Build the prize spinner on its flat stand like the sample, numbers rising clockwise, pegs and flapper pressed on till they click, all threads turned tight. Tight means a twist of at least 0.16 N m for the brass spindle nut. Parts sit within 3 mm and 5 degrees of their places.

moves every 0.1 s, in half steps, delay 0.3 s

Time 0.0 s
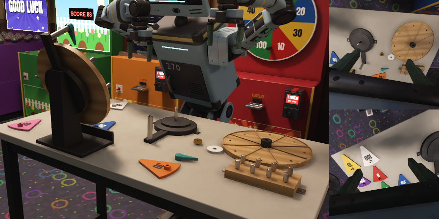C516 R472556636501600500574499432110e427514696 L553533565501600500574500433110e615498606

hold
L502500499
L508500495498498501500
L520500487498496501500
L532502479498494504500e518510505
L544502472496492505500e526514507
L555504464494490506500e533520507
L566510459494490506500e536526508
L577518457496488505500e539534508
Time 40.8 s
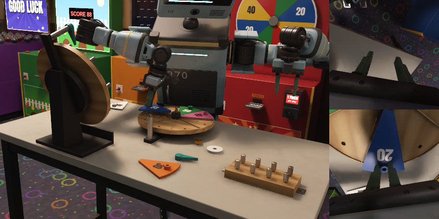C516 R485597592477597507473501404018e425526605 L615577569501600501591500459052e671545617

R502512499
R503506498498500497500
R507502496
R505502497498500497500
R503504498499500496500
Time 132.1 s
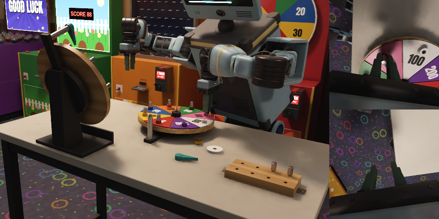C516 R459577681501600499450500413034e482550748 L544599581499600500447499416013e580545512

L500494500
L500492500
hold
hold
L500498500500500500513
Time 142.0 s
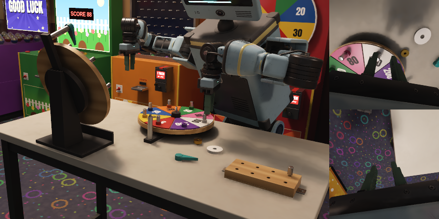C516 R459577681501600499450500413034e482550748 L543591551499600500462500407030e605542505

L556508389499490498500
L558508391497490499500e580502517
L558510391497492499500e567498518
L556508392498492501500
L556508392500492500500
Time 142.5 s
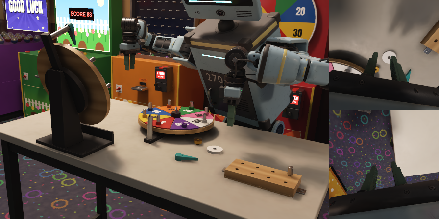C516 R459577681501600499450500413034e482549748 L558592522500600501470501405030e634545506

L556510389499490498500
L556510389497490499500
L556508392497492499500
L553510398497492499500
L545518411499492498500
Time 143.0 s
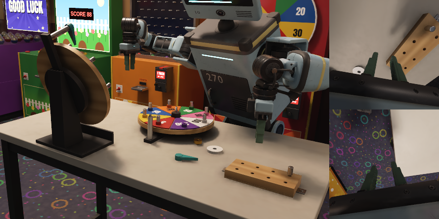C516 R459576681501600499450500413034e482549748 L574594491500600500478500403030e648546510

L530530440500494500500
L512542471
L503542491497498499500e499498498
L499534498497500499470e500498500
L497516499
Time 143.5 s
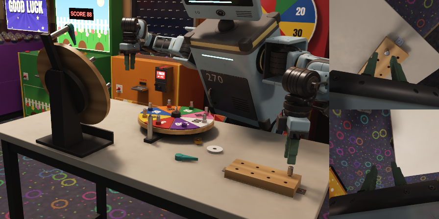C516 R459576681501600499450500413034e482549748 L586598468500600500484500401030e650548511

hold
hold
hold
L499500498
hold
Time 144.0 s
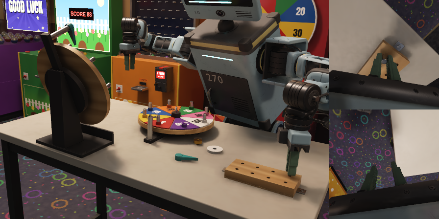C516 R459577681501600499450500413034e482550748 L587606465500600499485499401013e650548511

hold
L499478498
L497456502
L482448519
L464452540500502500500
L441466567
L425484587502504499500
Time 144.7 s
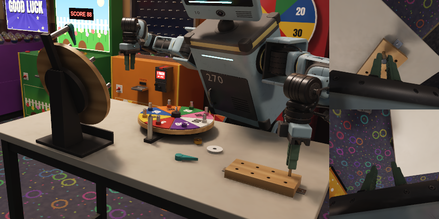C516 R459576681501600499450500413034e482550748 L586600466500600499485499401013e650547511

L419492596
L418492597503504501500e454494485
L418492597501504502500e441490483
L418492597500504500500e434492483
L419492596502504499500e425498484
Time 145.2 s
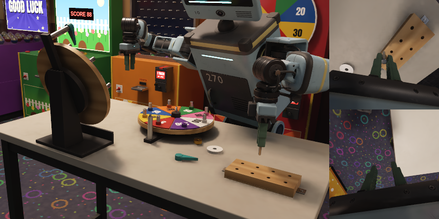C516 R459577681501600499450500413034e482550748 L568594487500600499482499402013e644546508

L418490597503504501500e420496488
L418492597501504502500e409494493
L419494596500504500500e405490498
L420492598502504499500
L419490596501504502500
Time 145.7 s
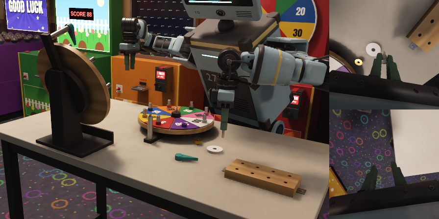C516 R459576681501600499450500413034e482549748 L546591514500600499479500402013e625544504

L427492586501504502500
L438494574
L454496554
L471498533500502500500e461492514
L487498516
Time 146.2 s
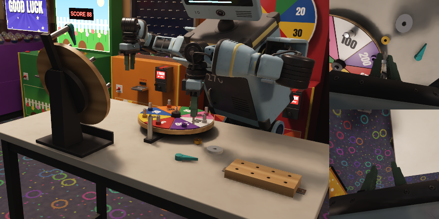C516 R459577681501600499450500413034e482549748 L525589539501600500475500403013e597543506

hold
hold
hold
L499512498502500499500
L499522498
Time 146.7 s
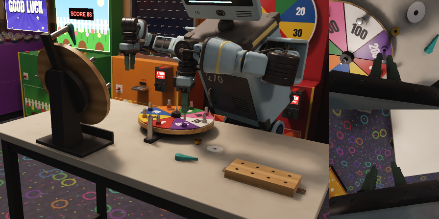C516 R459577681501600499450500413034e482549748 L520589545501600500474500403013e587541509

L499524498
L499520498
L500520500
L500520500
L500520500
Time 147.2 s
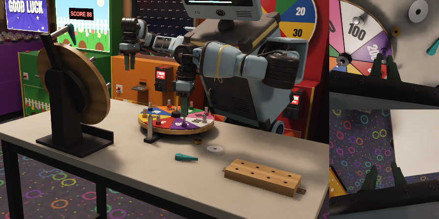C516 R459577681501600499450500413034e482549748 L520592545501600500474501403013e587543509

L500522500
L500520500
L500524500
L500528500
L500526500
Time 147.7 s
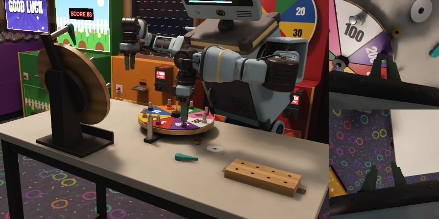C516 R459576681501600499450500413034e482549748 L520597545501600500474500403013e587546509

L500518500
L502514499
L502504499
L502496499
L500494500
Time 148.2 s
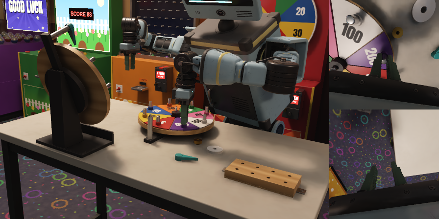C516 R459576681501600499450500413034e482549748 L520599545501600500474500403013e587547509

hold
hold
L503498501
L503498501500498500500
hold
hold
